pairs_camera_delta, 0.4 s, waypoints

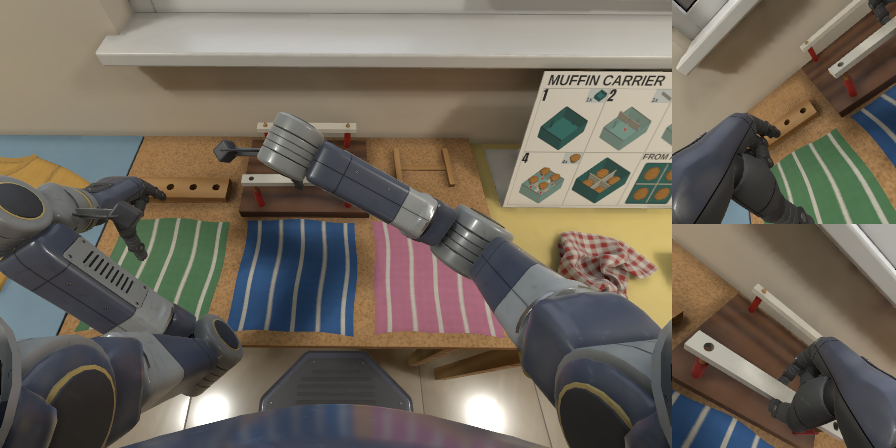R -72 -94 629, 0 49 87, 1 -87 49, 8, tips 15 31 124, 15 62 126, 7 46 63, -10 42 56, -22 42 51. L -324 -1 540, 0 50 87, 0 87 -50, 72, tips 15 12 123, 15 -106 124, 6 -44 74, -10 -40 66, -21 -39 60. Base. Head 0 60. Camera 621, 0 -50 -87

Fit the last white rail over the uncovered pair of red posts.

R: position x=+1 y=+9 z=+14 rotation rx=-0.1 ry=+0.1 rz=+1.0 grip=-8 thumb thumb_x=+2 thumb_y=+15 thumb_z=-4 index index_x=+2 index_y=-14 index_z=-4 middle middle_x=+0 middle_y=+0 middle_z=+0 ring ring_x=+0 ring_y=+0 ring_z=+1 little little_x=+0 little_y=+0 little_z=+0 | L: grip=+1 thumb thumb_x=+0 thumb_y=+0 thumb_z=+0 index index_x=+0 index_y=+0 index_z=+0 middle middle_x=+0 middle_y=+0 middle_z=+0 ring ring_x=+0 ring_y=+0 ring_z=+0 little little_x=+0 little_y=+0 little_z=+0
